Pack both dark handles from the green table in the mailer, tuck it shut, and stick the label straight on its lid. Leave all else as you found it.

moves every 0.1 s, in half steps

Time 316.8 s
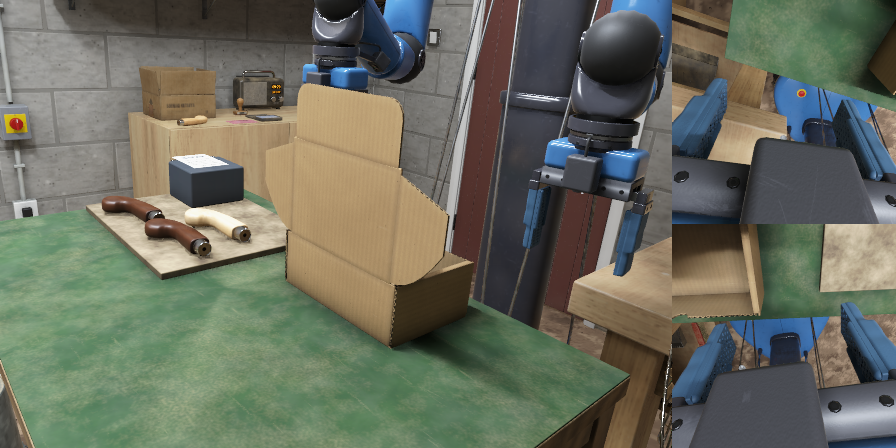C520 R499544463500600500427500568094e531509532 L572558398500600500427500569094e612510466

hold
B501496505
B505488518
B508481528
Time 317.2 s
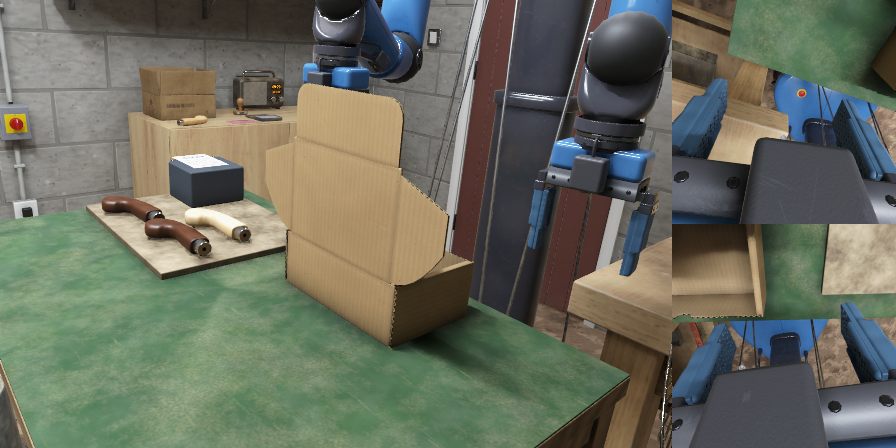C520 R500544461500600500425500567094e529509531 L573558398500600500426500567094e611510467

B507482526
B503490514
hold
hold
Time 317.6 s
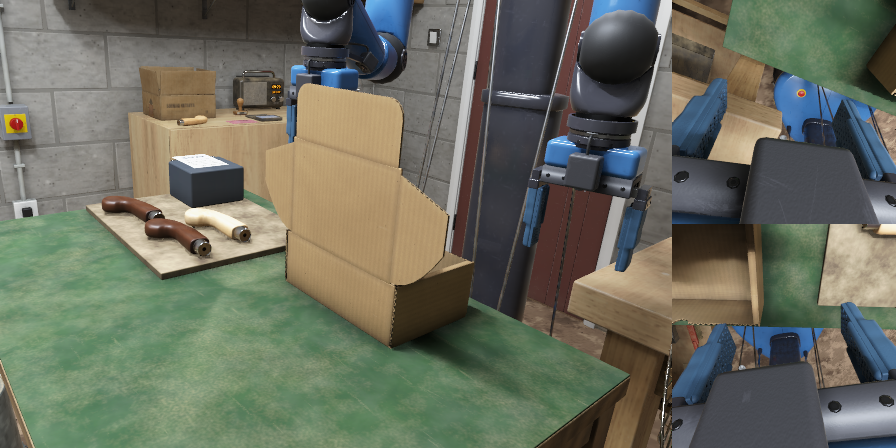C520 R496545459501600500422501563094e524509530 L573558400501600500422501563094e609511470

hold
hold
hold
hold
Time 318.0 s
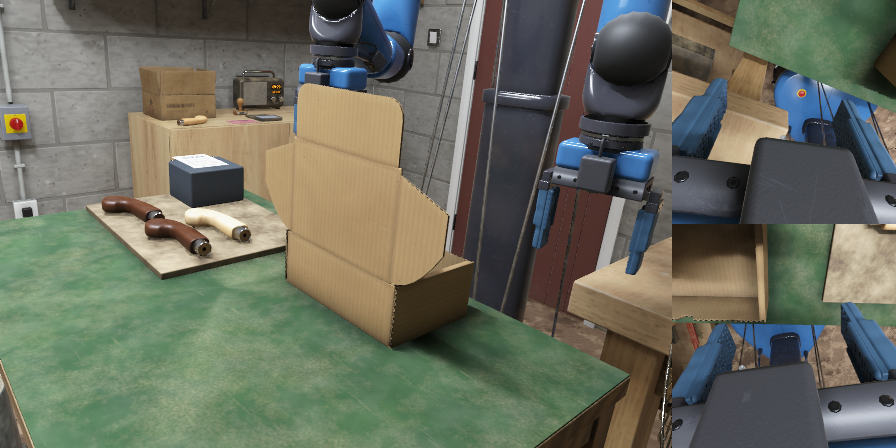C520 R498544458500600500422500563094e524509530 L575558399500600500422500563094e610510470

hold
hold
hold
hold
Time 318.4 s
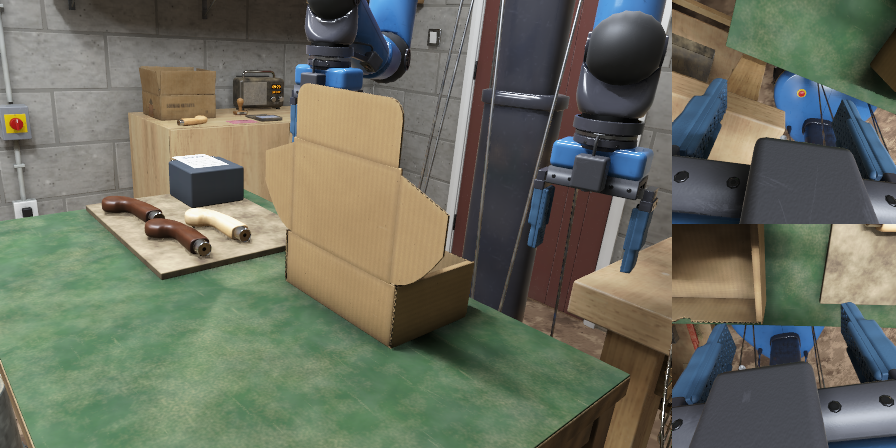C520 R497544459500600500422500563094e524509530 L574558400500600500422500563094e609510470

hold
hold
hold
R498500501
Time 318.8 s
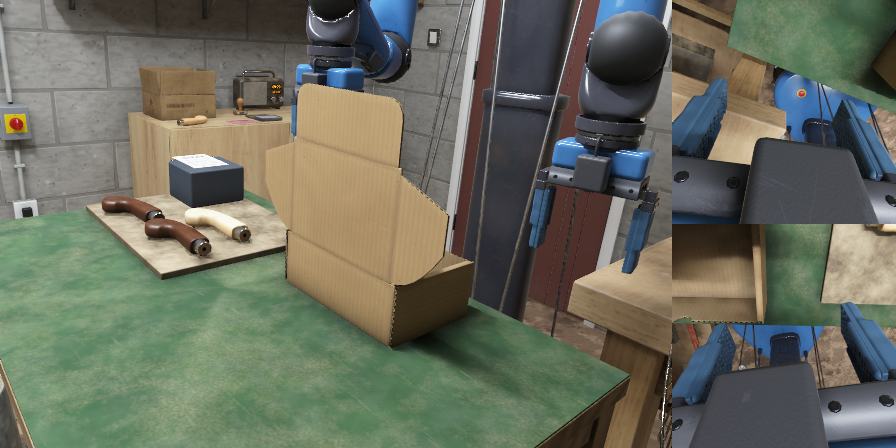C520 R497545459500600500422500563094e524509530 L574558400500600500422500563094e610510470

hold
hold
R488496514499492503500 L501496502497510503496
R468494533498482505500 L498490505495524509486
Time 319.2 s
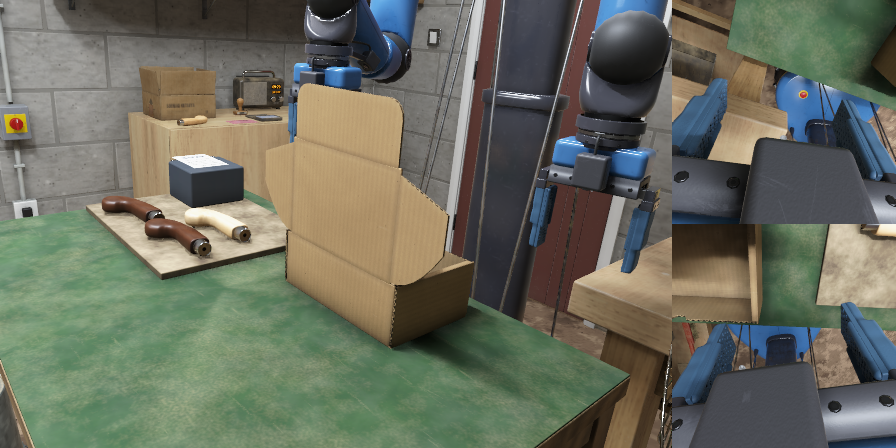C520 R495544461499600499419499559094e524509531 L574557400498600499426499567094e610511471

R444492557499470509500 L494482511491542515500
R422488577498458512500 L492472517487560521475
R414486589497452512500 L489460520479574522500
R412484589495452515500 L490452522471580523487
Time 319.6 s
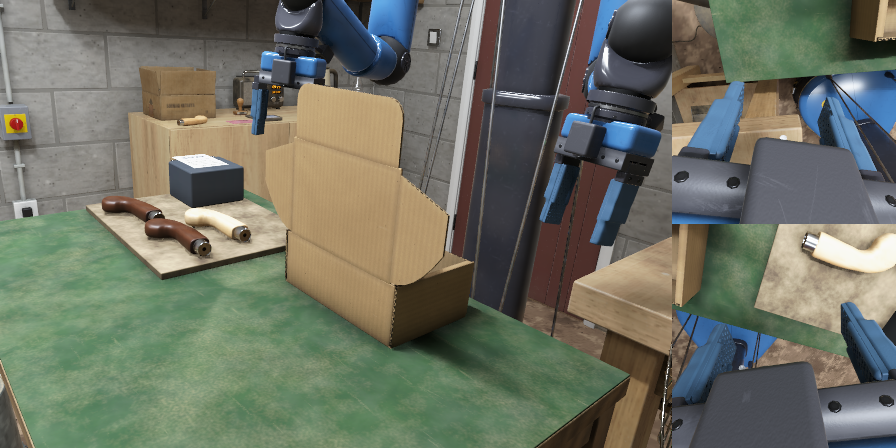C520 R481542475492600496407494535094e526511541 L572551403483598493459500591067e614511478

R414484589498452516500 L489448524466580521500
R415486586498452516500 L489444524462578518489
R414486584498452516500 L490442524461572515500
R414486584497452514500 L492446521462562512497
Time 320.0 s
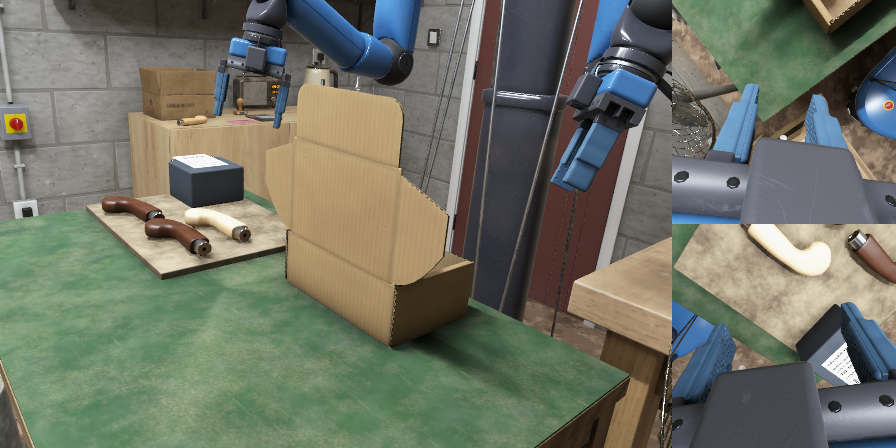C520 R459538497484598487402483494094e528511547 L570537409459589481521529593040e618511490

R411486583497454514500 L494460516471544508500
R412484585498454516500 L496474510482526503500
R416484583498452516500 L497488503492512501500
R420486577499454513500 L498498501498504501500
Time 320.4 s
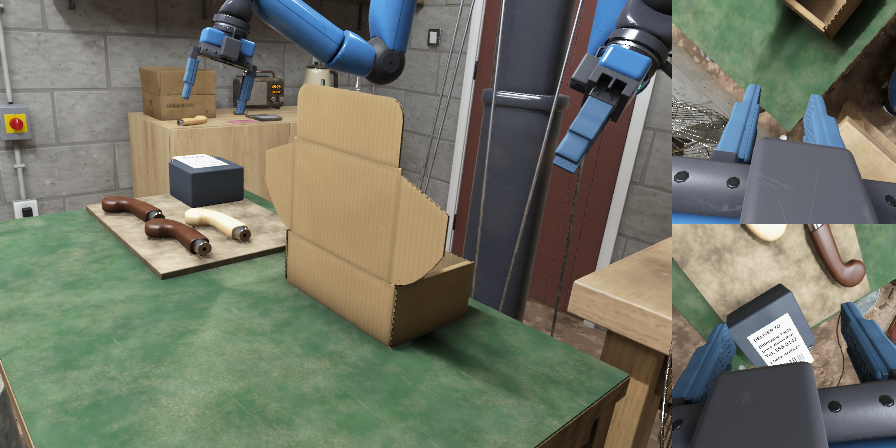C520 R443535513480596479410473464094e524511548 L569532411453586478536541584040e619511494

R438490559498466512500 L500500500
R461492541499480507500
R481496521500490504500
hold
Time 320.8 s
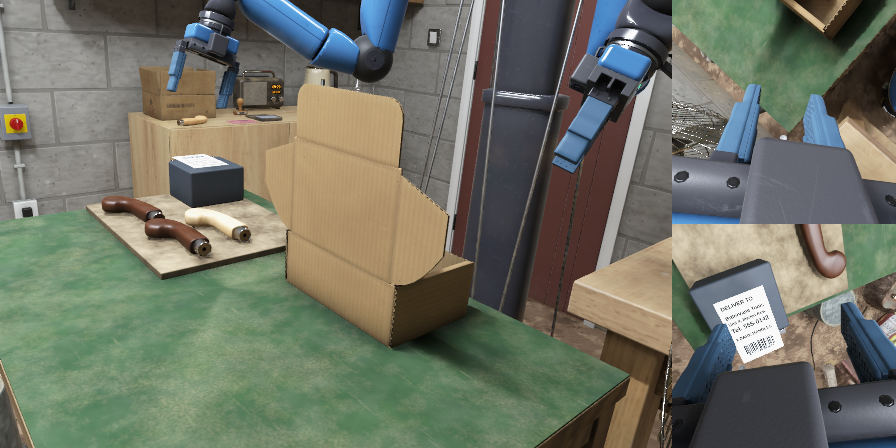C520 R433534523479594474420468449094e518510548 L569532411453586478536541584040e619511494

hold
hold
R490510491504498498497 L500496500
R474524480506496498488 L500494500
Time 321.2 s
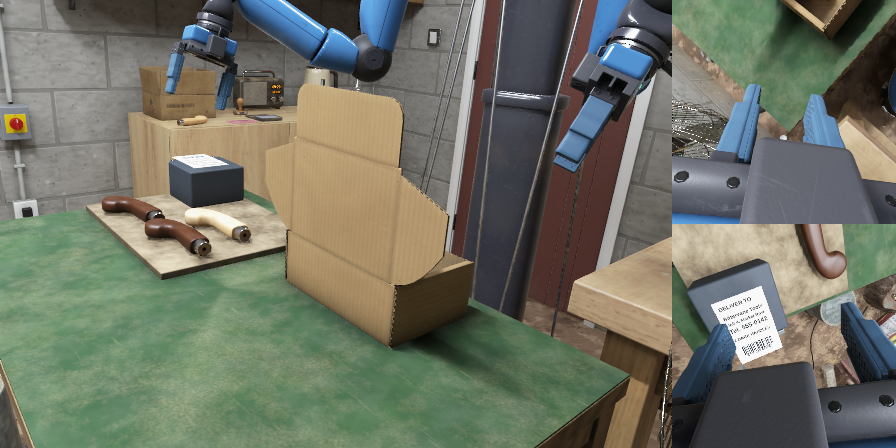C520 R432535522479595475421469448094e517510548 L569532411453586478536541584040e619511494

R455542467507492497500 L500496500
R442558455511488495478 L500498500
R433566450515484494500
R430570447515484494490
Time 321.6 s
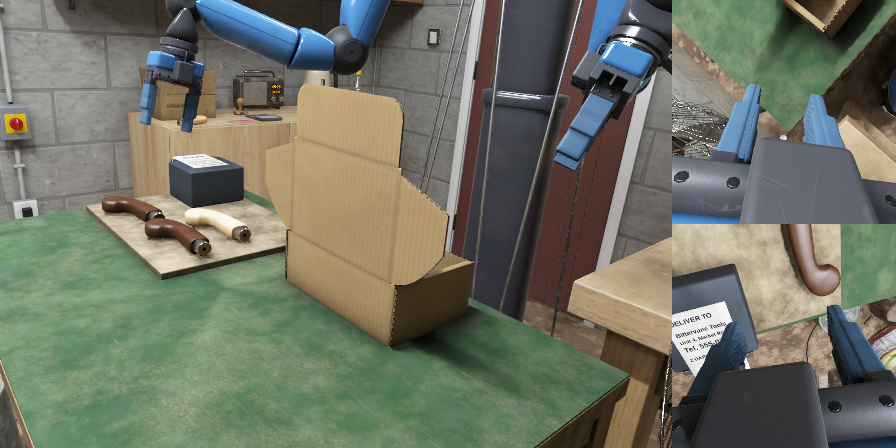C520 R418549511486597483425478437066e504507543 L569532411453586478536541584040e619511494

R432568446514486496500
R438562450512486497497
R455544465510490498500
R472526479506494499500
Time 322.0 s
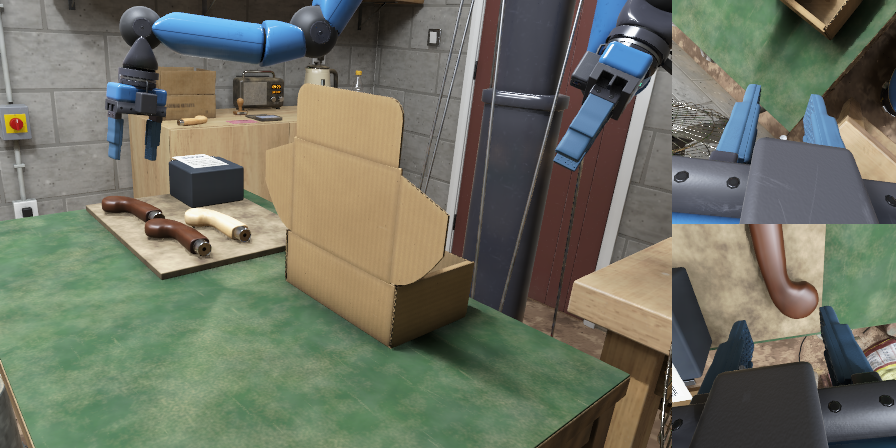C520 R407560503490599490430486430060e488499535 L569532411453586478536541584040e619511494

R487512490
hold
hold
hold
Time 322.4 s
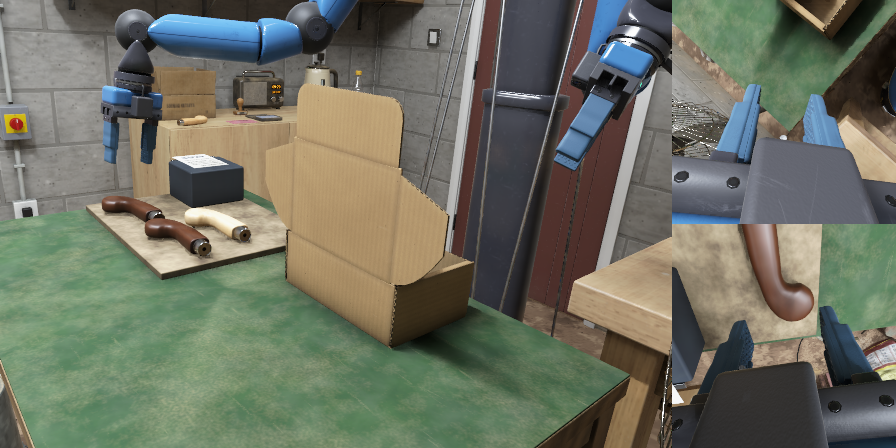C520 R405562501490599490431486429060e486497534 L569532411453586478536541584040e619511494

R506510493500500500497
R513524484500500500491
R524540475
R530552468500500500490
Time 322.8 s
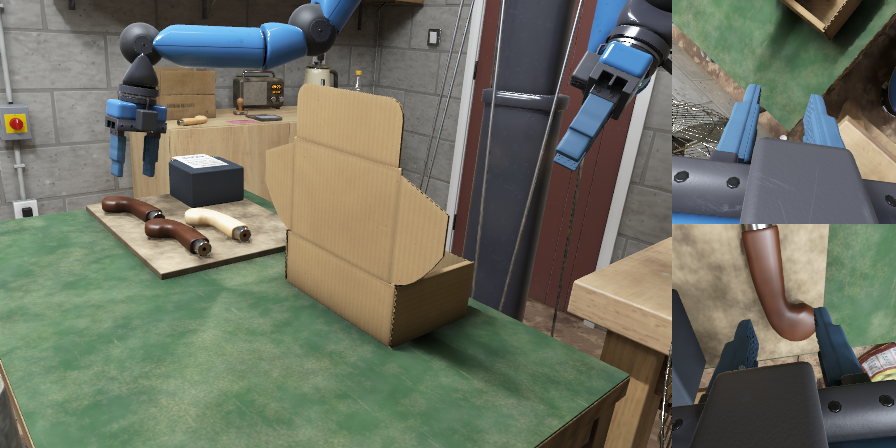C520 R409569497490599490431486429048e488498533 L569532411453586478536541584040e619511494

R528560473
R519560483
R508552492
R501540497
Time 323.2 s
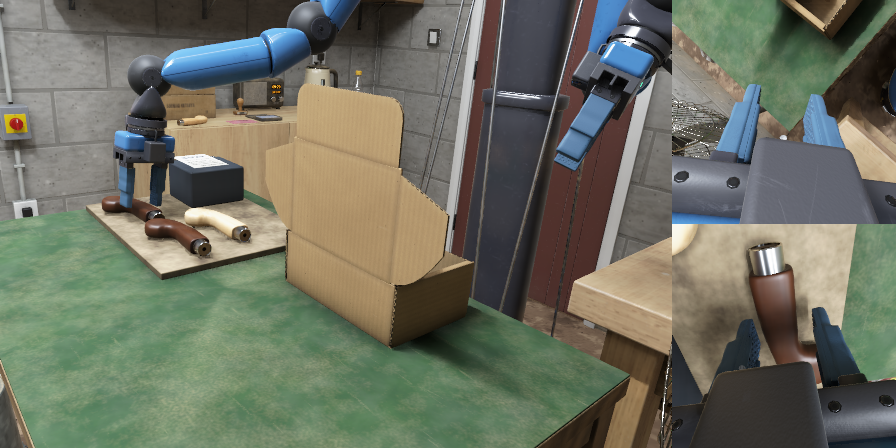C520 R412581494490599491431486429048e487497531 L569532411453586478536541584040e619511494

R500526500
R500514500500500500474
R500504500
hold
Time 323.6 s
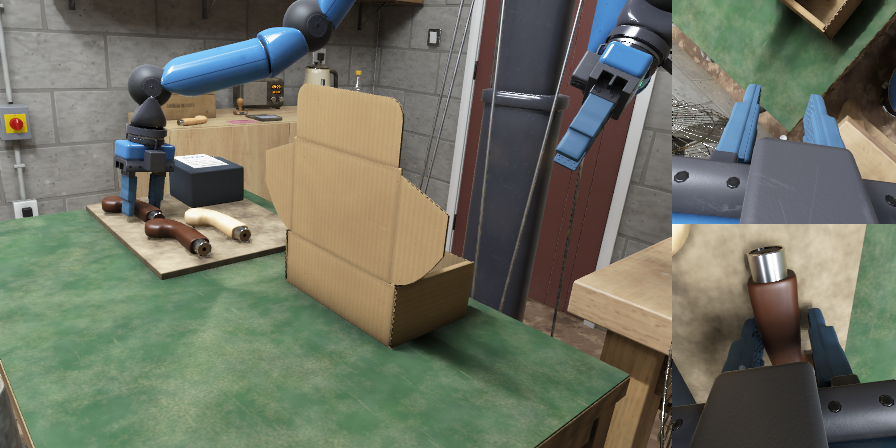C520 R412584494490599491431486429035e486496530 L569532411453586478536541584040e619511494

hold
hold
hold
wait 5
R504480500
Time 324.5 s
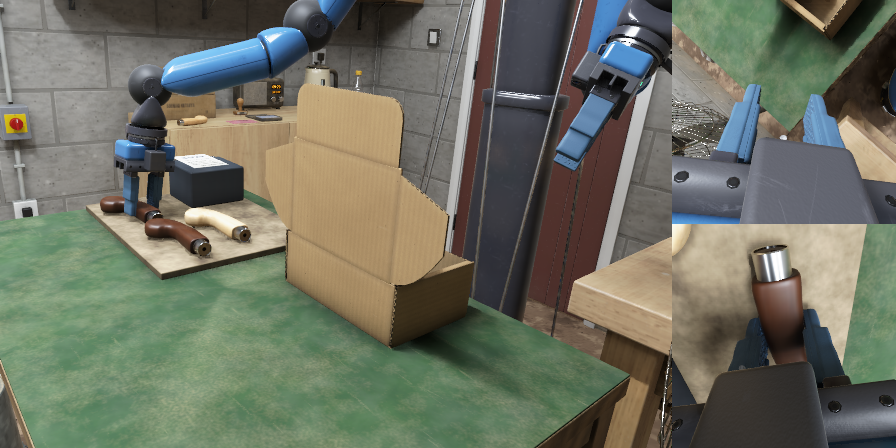C520 R412584494490599490431486429034e486496530 L569532411453586478536541584040e619511494

R508458499500502500500
R516434496
R525412492
R548414484500502500500
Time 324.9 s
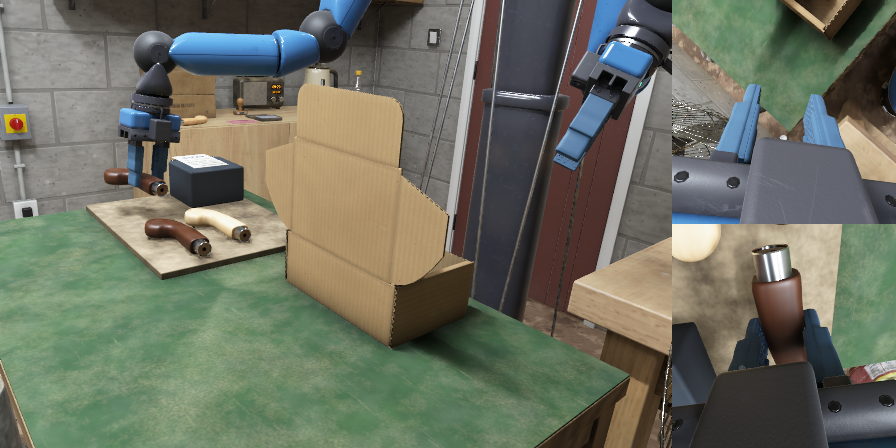C520 R416570493490599490431486429034e493501532 L569532411453586478536541584040e619511494

R573432473499506498500
R594462465499506498500
R609488460499506498500
R615500458499506498500
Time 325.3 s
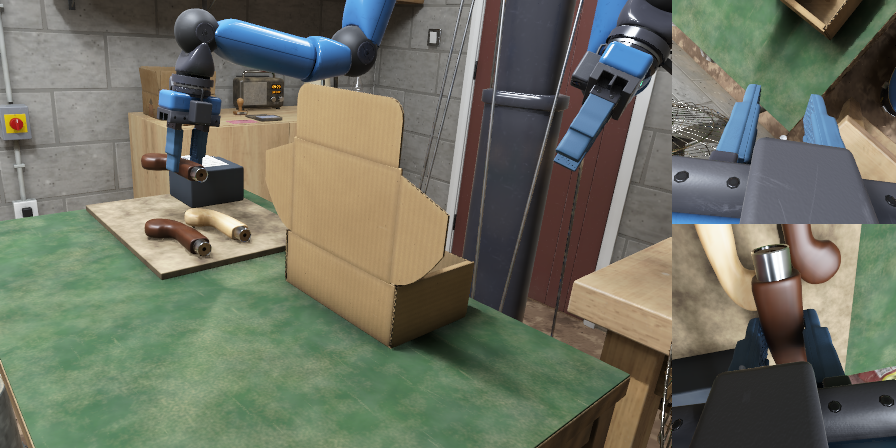C520 R438560484489599491427486433034e508507535 L569532411453586478536541584040e619511494

R615502458500506500500
R612502457500508500500
R610502453499508498500
R607502446499506498500
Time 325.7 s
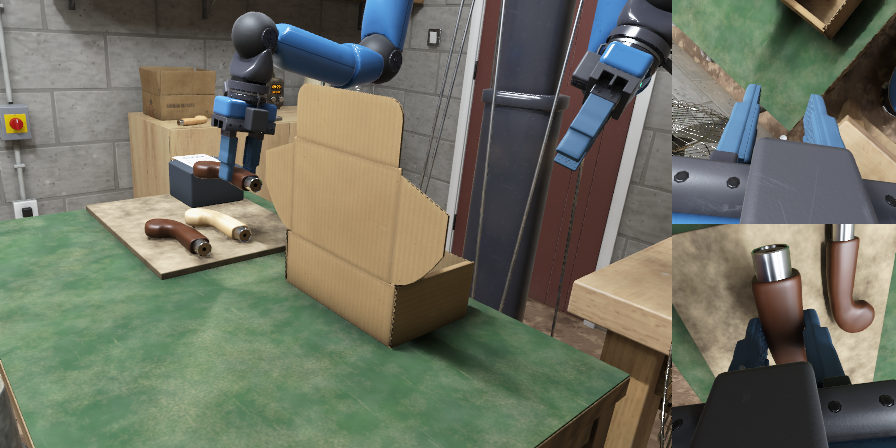C520 R463561474488599491423486437034e521510539 L569532411453586478536541584040e619511494

R604502438499506498500
R601504431499508498500
R596504424499508498500
R592502420499508498500
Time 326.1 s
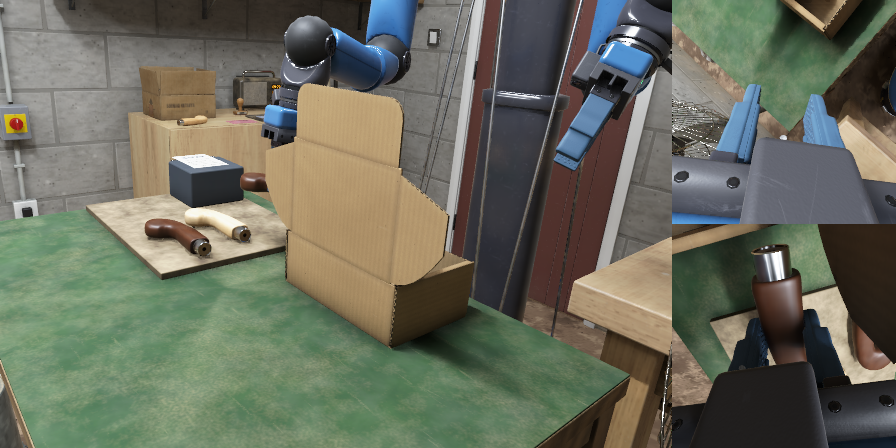C520 R485561459488599492420486442034e525510537 L569532411453586478536541584040e619511494

R586504416499508498500
R582504411499508498500
R580504407499508498500
R578502408500508500500
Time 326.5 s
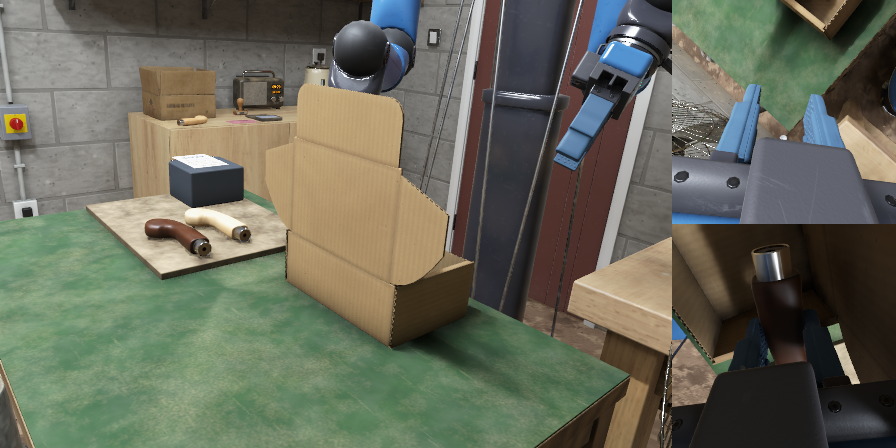C520 R501562442488599493417486447034e526507524 L569532411453586478536541584040e619511494

R573502417500506500500
R554502438497504499500
R534500462497504499500
R516500482
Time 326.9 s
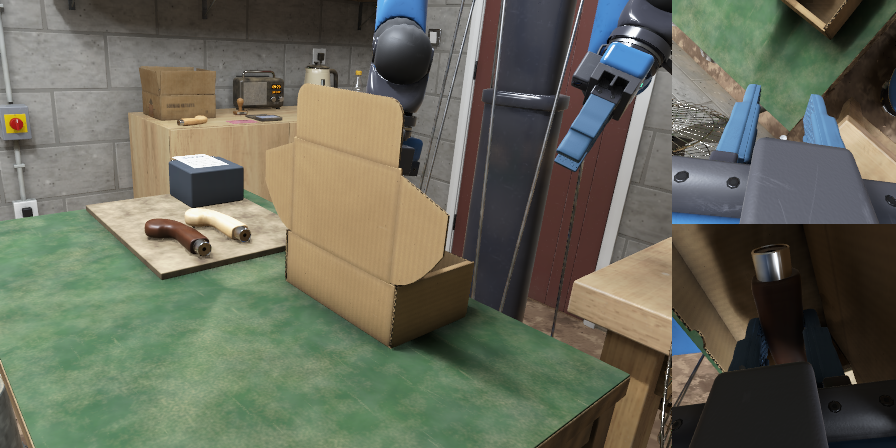C520 R513563427488599493414486450034e528503512 L569532411453586478536541584040e619511494

hold
hold
hold
hold
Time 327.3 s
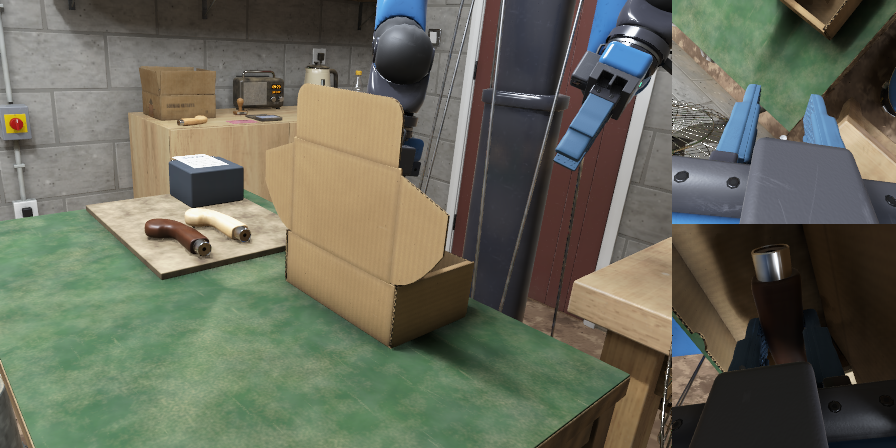C520 R513563427488599493414486450034e528502511 L569532411453586478536541584040e619511494

hold
hold
R500500500
hold
hold
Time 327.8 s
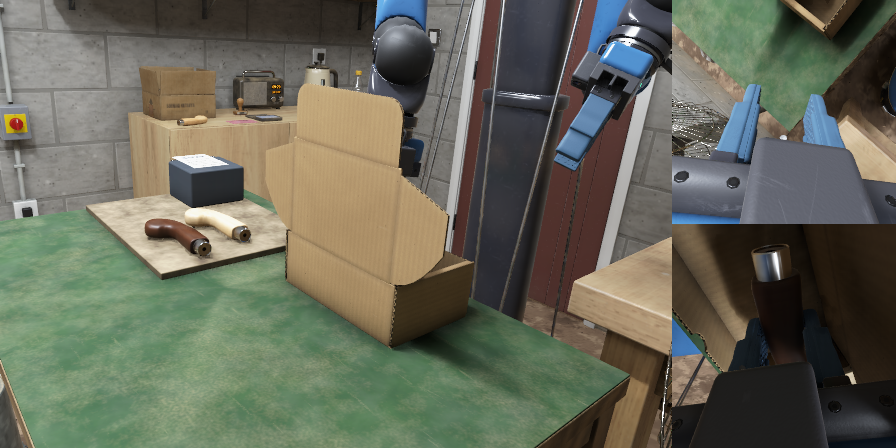C520 R513563427488599493414486450034e528502511 L569532411453586478536541584040e619511494

R492516492
R486536487
R488558488
R493576494
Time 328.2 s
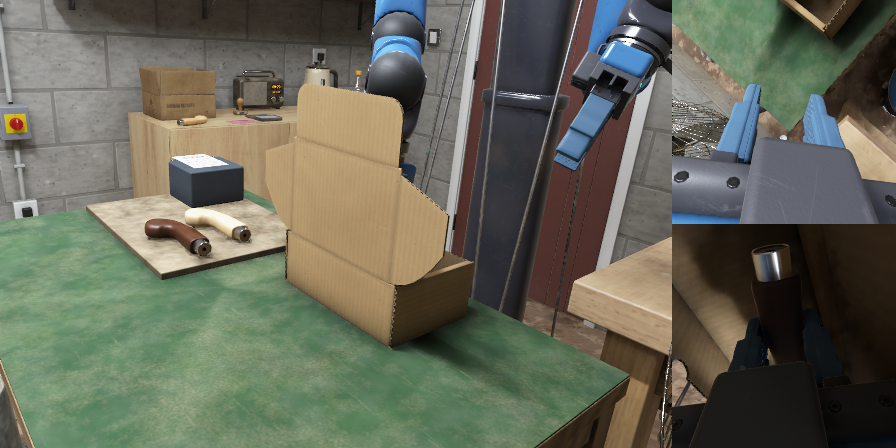C520 R511571425488599493414486450034e527501507 L569532411453586478536541584040e619511494

R497574499
R500560500
R501540502
R501524502500500500510
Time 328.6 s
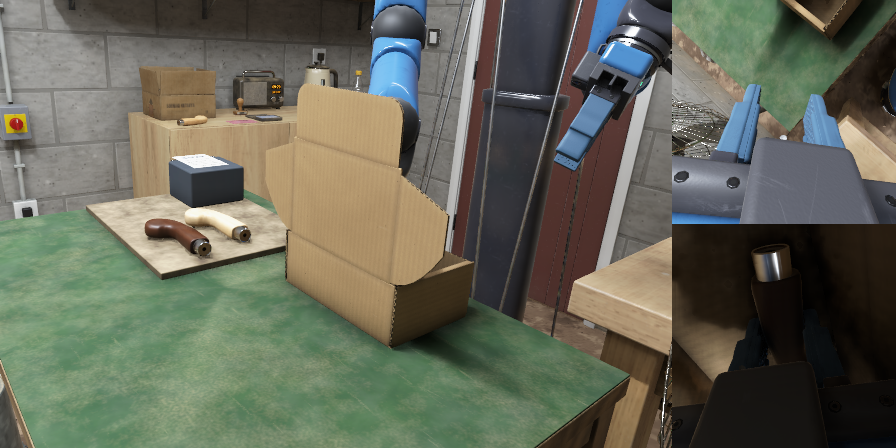C520 R511585425488599493414486450034e526498503 L569532411453586478536541584040e619511494

R500512500500500500509
R502504499
hold
R500500500
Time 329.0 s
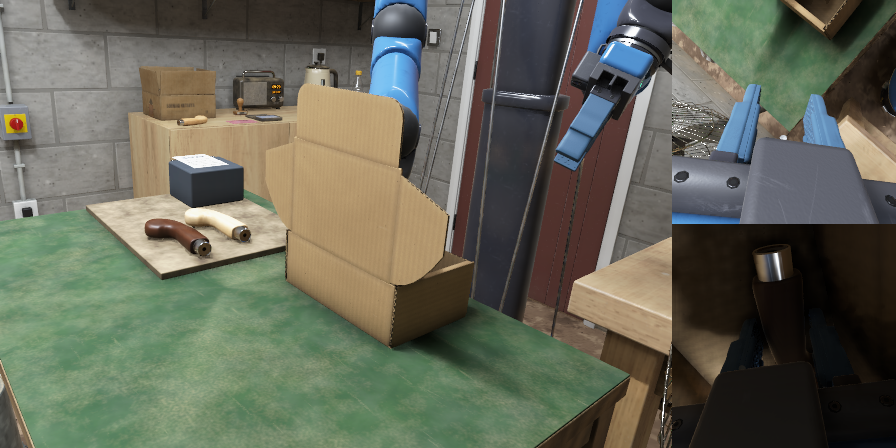C520 R511587425488599493414486450043e526498502 L569532411453586478536541584040e619511494

hold
hold
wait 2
R501482502
R501460502
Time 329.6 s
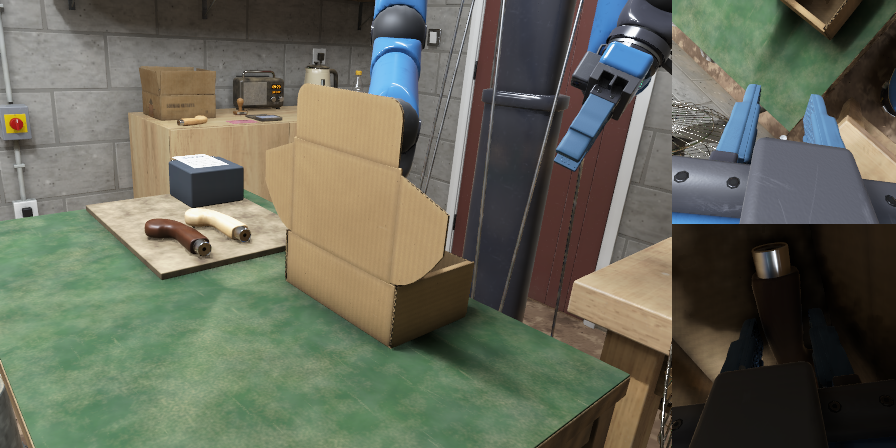C520 R511584425488599493414486450043e526498503 L569532411453586478536541584040e619511494

R500432500
R497410503
R490408517
R480422535502498499503
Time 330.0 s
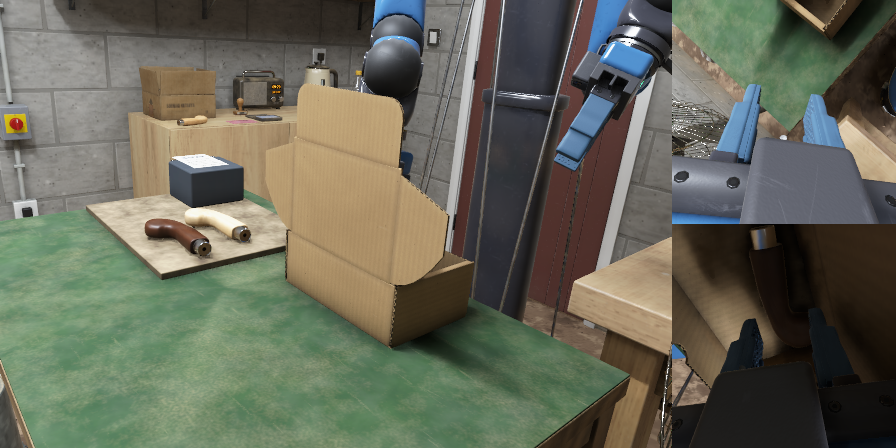C520 R510567426488599492414486450043e527502510 L569532411453586478536541584040e619511494

R462454564503496497500
R445484591505494496504
R437498603505494496500
R435500603505494496503
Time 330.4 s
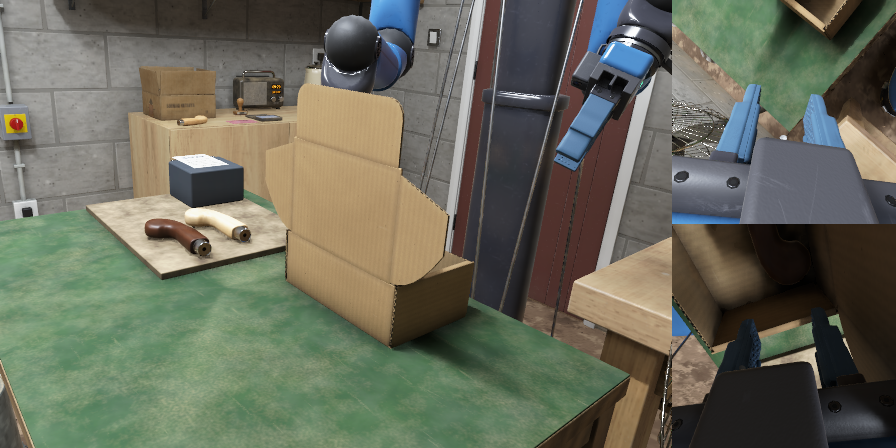C520 R498561447492599494416490446050e525507524 L569532411453586479536541584040e619511494

R435502603505494496500
R431502599505494496500
R421502590505492496500
R413502581505492496505
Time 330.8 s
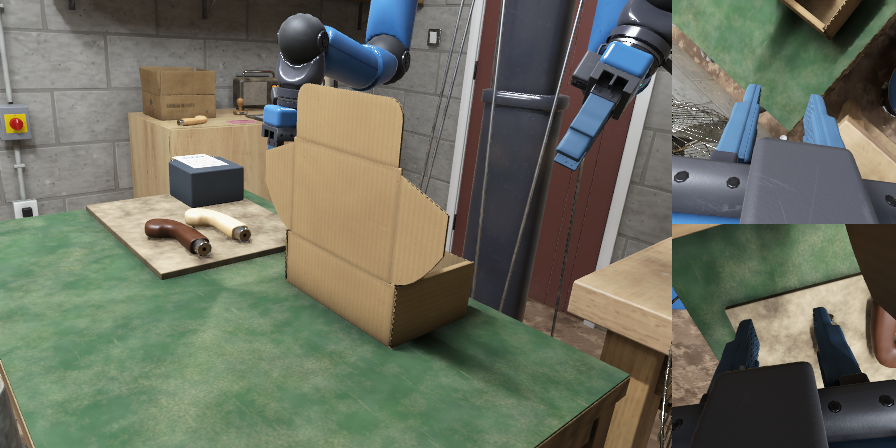C520 R481561468496600497419495441055e525510537 L569532411453586478536541584040e619511494

R399504560505492496500
R389504541507490495500
R383504517507490495500
R382504498507492495505
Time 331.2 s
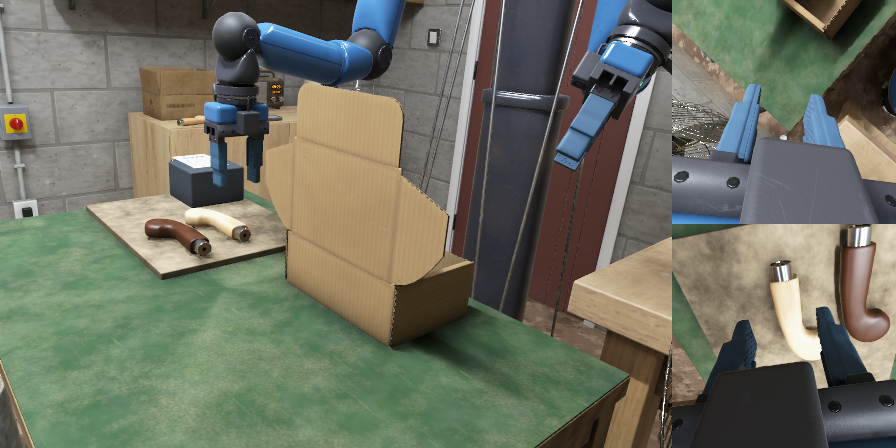C520 R460562475500600500423500436055e515508533 L569532411453586478536541584040e619511494

R384502488505492496500
R392500485505492496500
R417500489504494498500
R447500492502496499500
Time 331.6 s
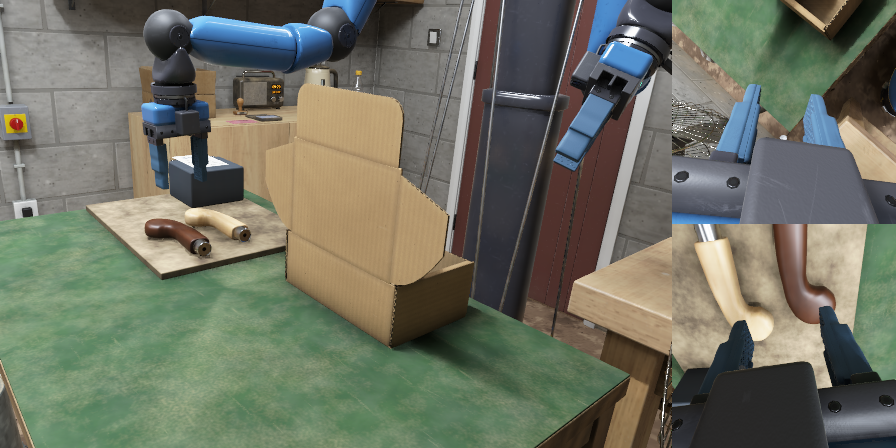C520 R437563472504600503427505432060e497500522 L569532411453586478536541584040e619511494

R477500497
R493498499
hold
R500498500
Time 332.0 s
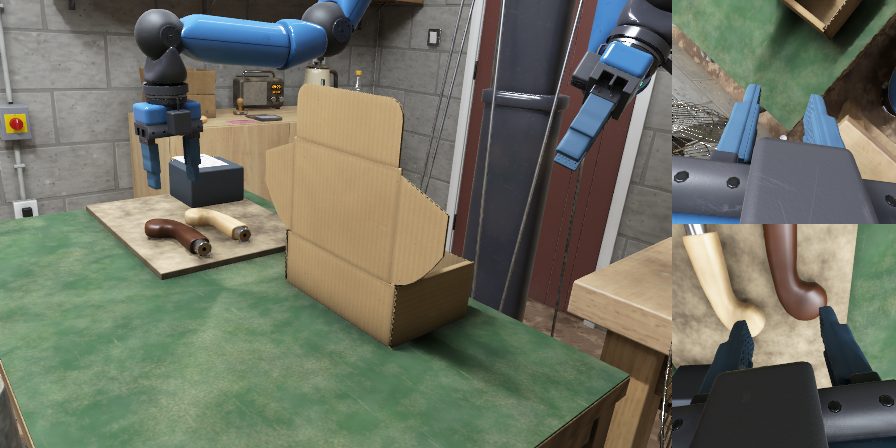C520 R435562472504600503427505431060e494498520 L569532411453586478536541584040e619511494

R502500499500500500497
R505510491500502500500
R512522482500504500500
R522538471500506500500
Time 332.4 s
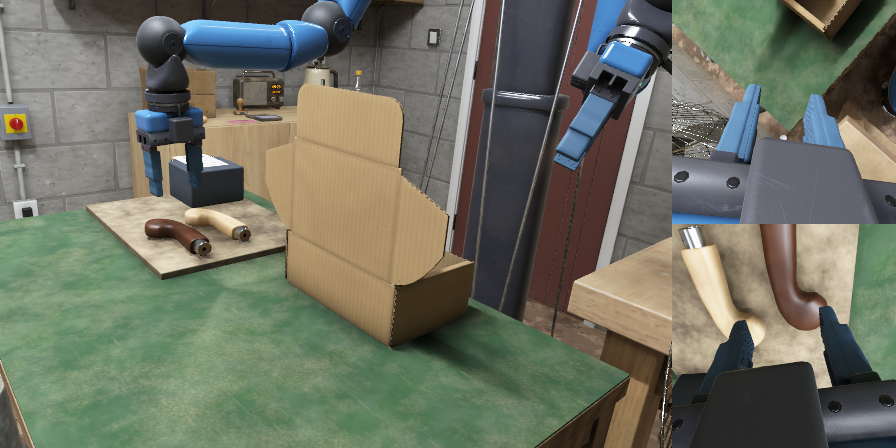C520 R436565470504600504426505433060e494497519 L569532411453586478536541584040e619511494

R529550462500508500500
R525558468500508500492
R517560478
R507552491498502501500
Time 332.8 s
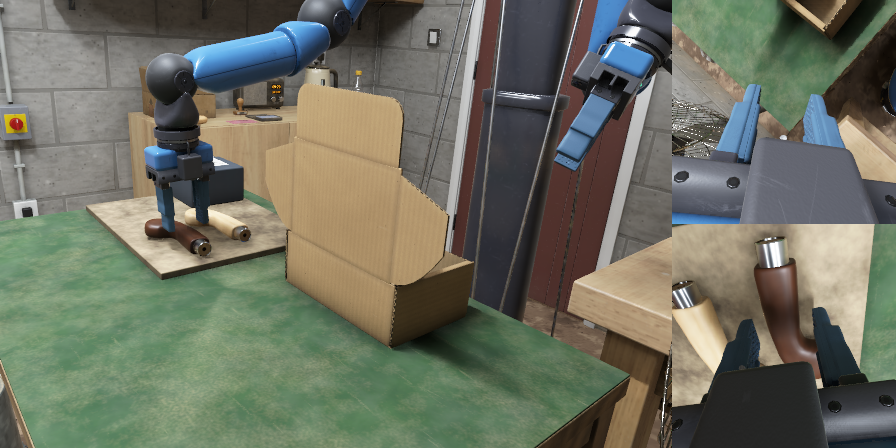C520 R442579463505600504423506436049e493494514 L569532411453586478536541584040e619511494

R501540497
R500526500
R500512500500500500474
R500504500
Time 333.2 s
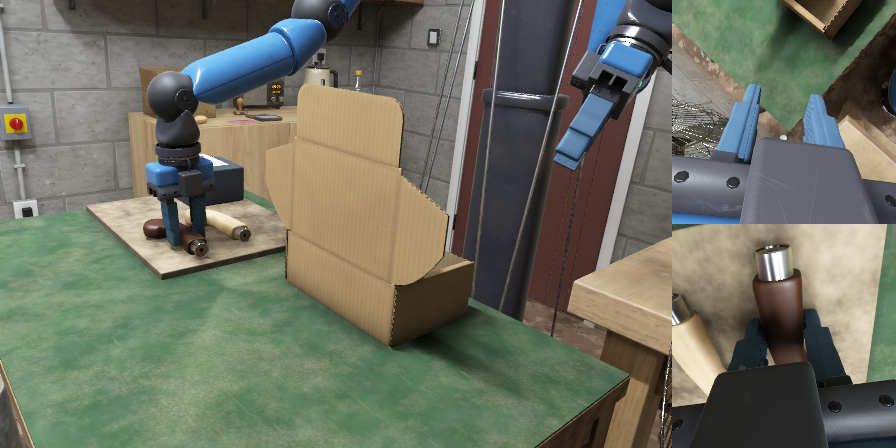C520 R441584463504600503423506437034e491492511 L569532411453586478536541584040e619511494

R500502500
hold
hold
R503486501
R505464502
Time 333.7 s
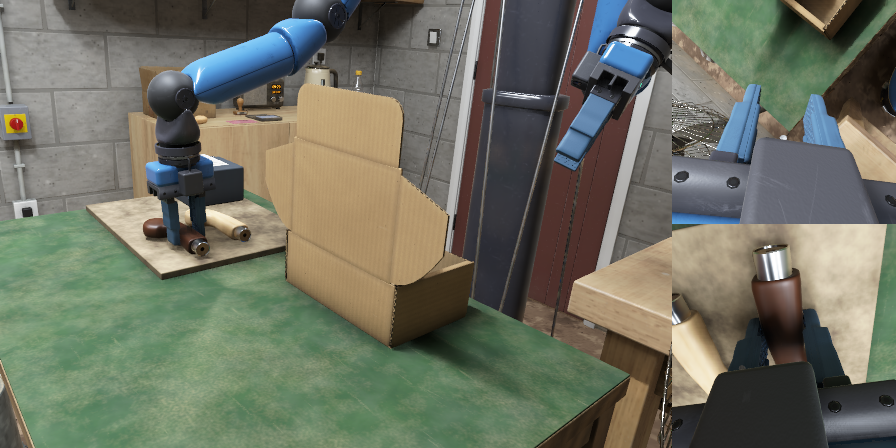C520 R442584463504600503423506437034e492493512 L569532411453586478536541584040e619511494

R508434503501502502500
R517412508500504500500
R540414522500508500500
R562430534500512500500
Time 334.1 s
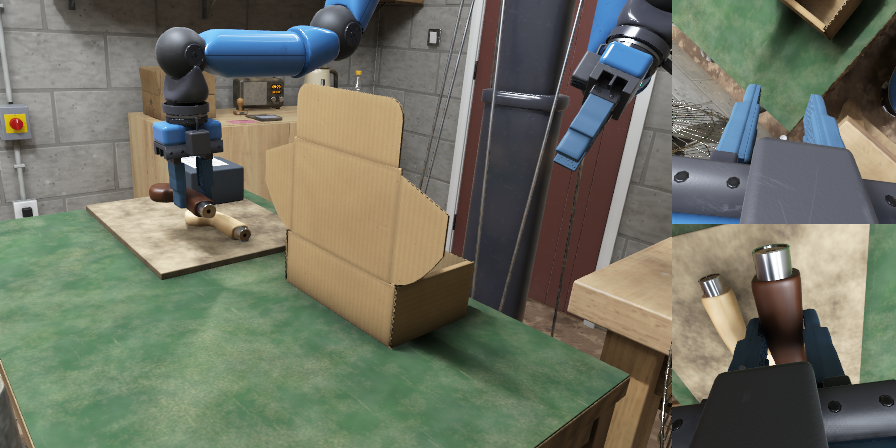C520 R444568464504600503421505438034e501500519 L569532411453586478536541584040e619511494

R584460545502516499500
R600488547501518497500
R611500531501518497500
R616502507502518499500
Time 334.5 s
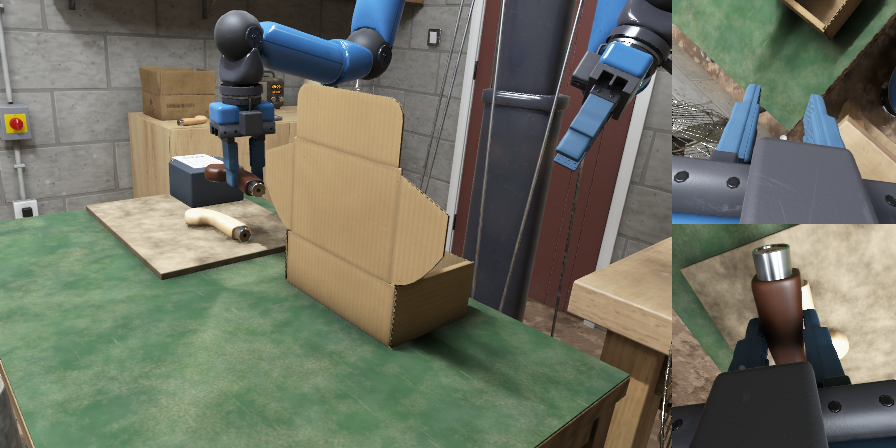C520 R467561474504600502413505450034e517509533 L569532411453586478536541584040e619511494

R612502477500516500500
R605504451499512498500
R595504432501510497500
R587504419499510498500
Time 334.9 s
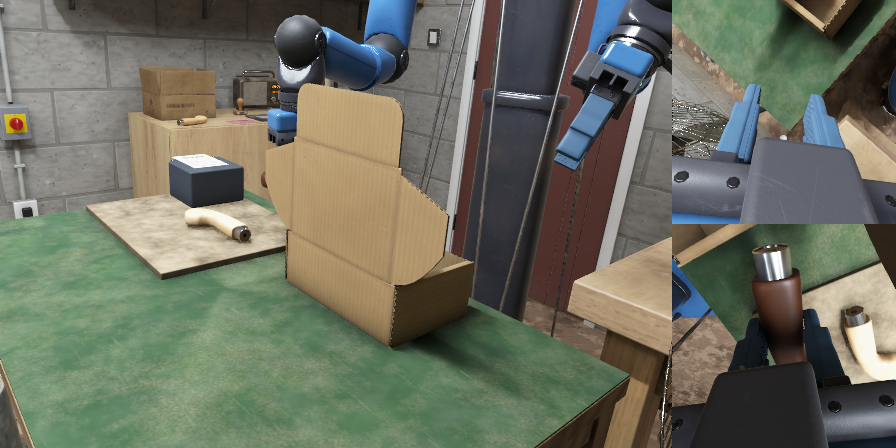C520 R488562467504600502409505458034e524510534 L569532411453586478536541584040e619511494

R583504413499508498500
R582504411499508498500
R582502411499508498500
R582502411498506501500
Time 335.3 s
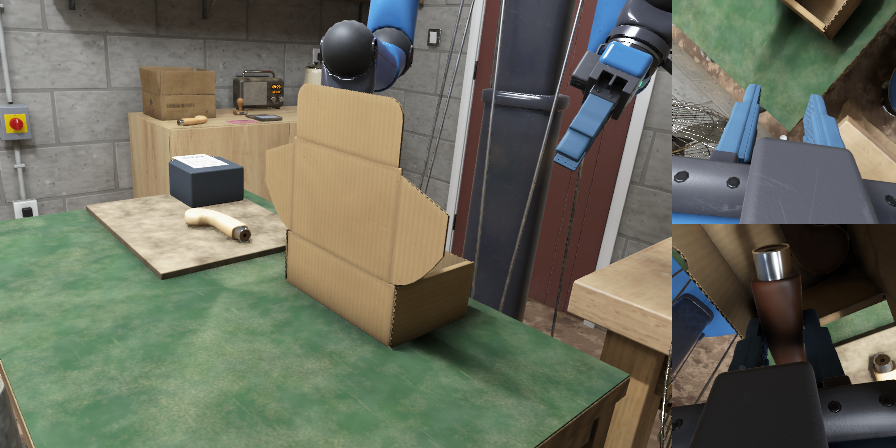C520 R506563448505600503407505464034e525507521 L569532411453586478536541584040e619511494

R578502413498506501500
R572502419499506498500
R555500440499506498500
R536498463
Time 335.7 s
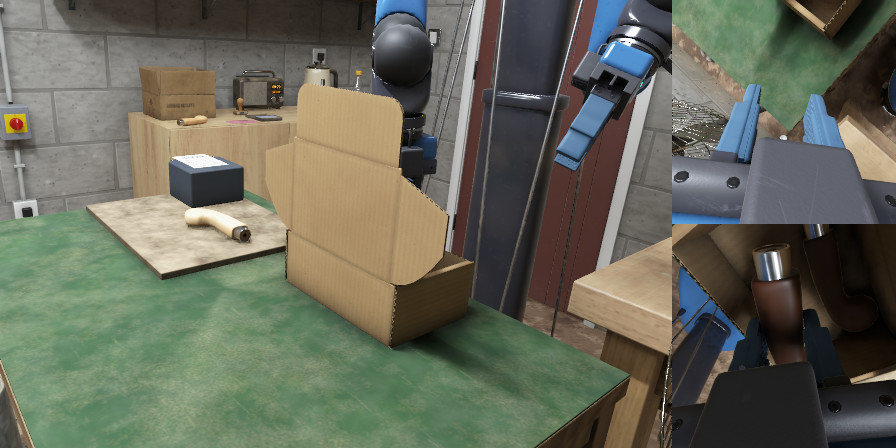C520 R522563430505600502405505468034e528501507 L569532411453586478536541584040e619511494

R516498482
hold
R500500500
hold
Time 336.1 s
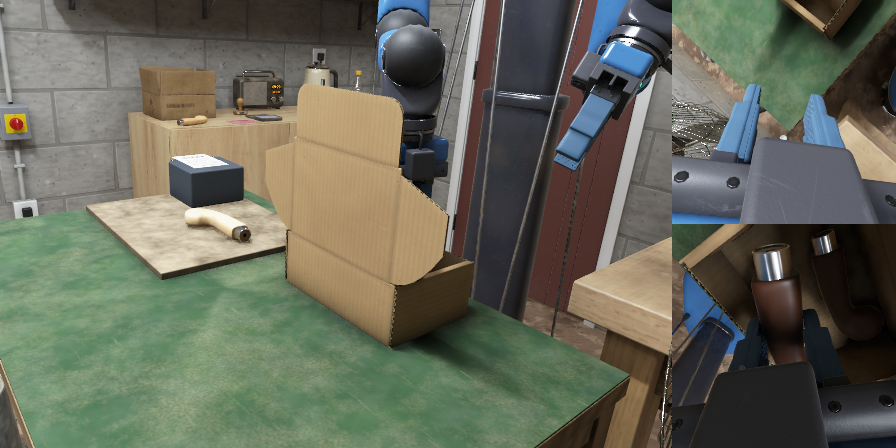C520 R526563427505600502405505470034e528499505 L569532411453586478536541584040e619511494

R499502498
R499518498
R500538500
R500560500
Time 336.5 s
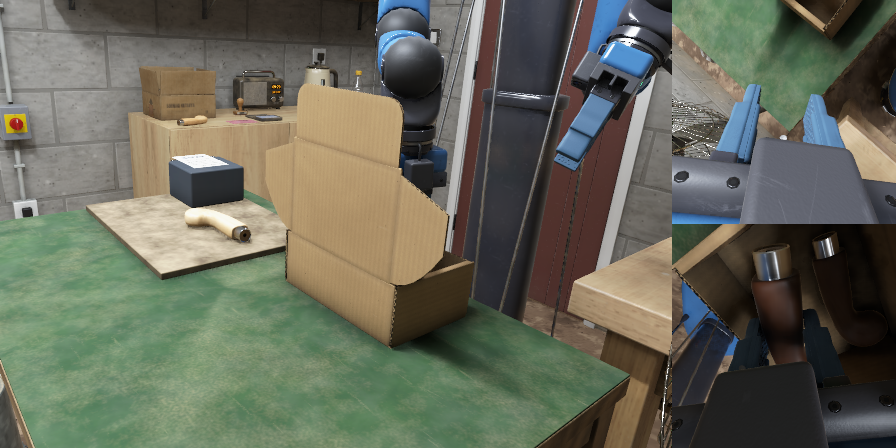C520 R526567426505600502405505469034e528499504 L569532411453586478536541584040e619511494

R500576500
R501570502
R500556500
R500538500
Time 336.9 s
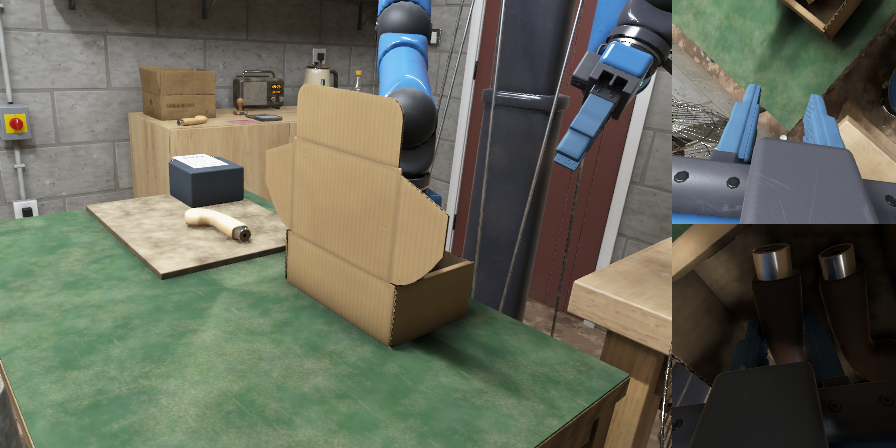C520 R526583426505600502405505469034e528496500 L569532411453586478536541584040e619511494

R500524500498500501510
R499512503500500500508
R499504503
hold
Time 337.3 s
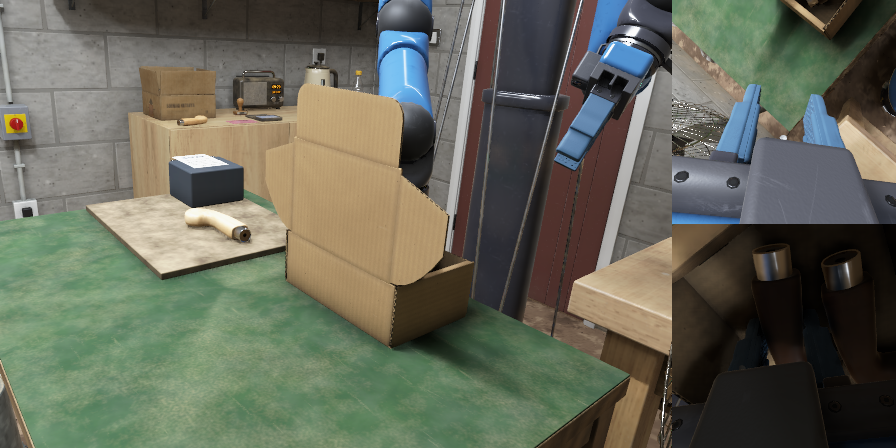C520 R526586426505600502405505470034e528495498 L569532411453586478536541584040e619511494

hold
hold
hold
hold
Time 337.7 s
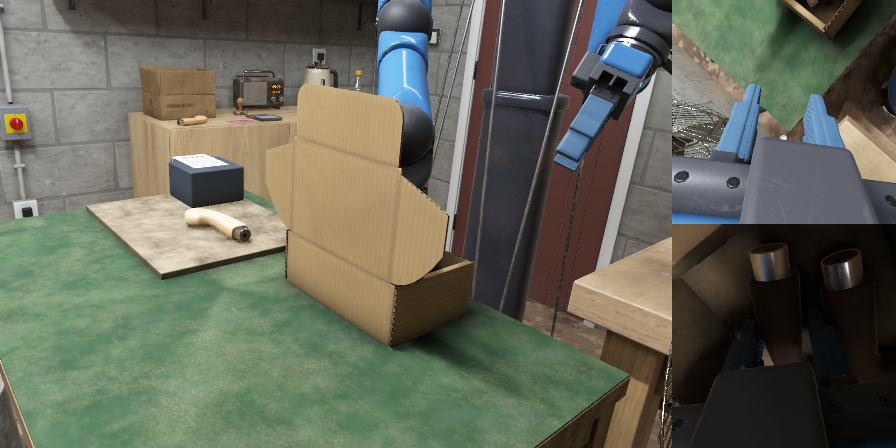C520 R525587426505600502405505470042e528495498 L569532411453586478536541584040e619511494

hold
hold
R500480500
R500456500
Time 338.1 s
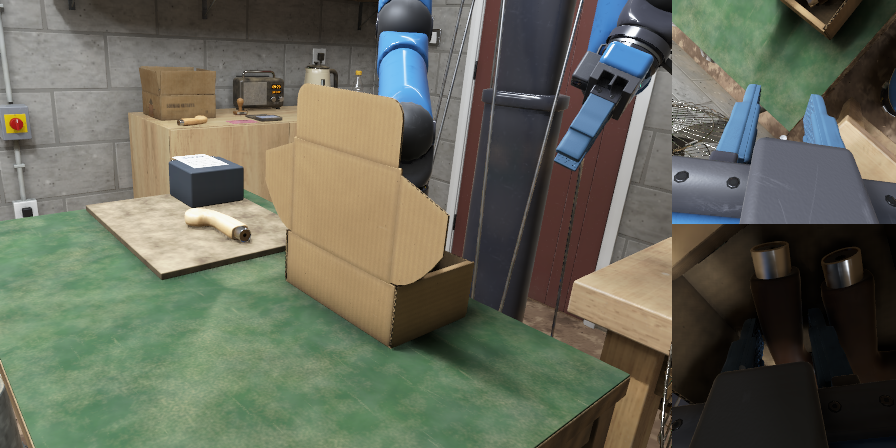C520 R525585426505600502405505470042e528496499 L569532411453586478536541584040e619511494

R500426500
R499402503498502501500
R490400517493508499500
R479408533490516496496
